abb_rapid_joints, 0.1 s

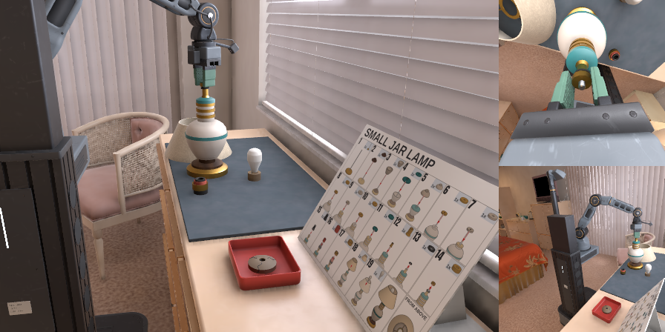R joints 68 24 91 0 64 170, 240 -446 297, 0 0 -100, -85 -53 0, 29. Torso joints 512. Base. Camera -1107 -350 498, 93 -16 -33, -17 -99 0
MoveAbsJ [68.0,24.5,91.2,0.0,64.3,169.7], vmax, fine, tool0;
g_MoveTo 28.9;
Set_torso [512.2];
Set_base [0.0,0.0,0.0];

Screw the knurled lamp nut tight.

g_MoveTo 43.9;
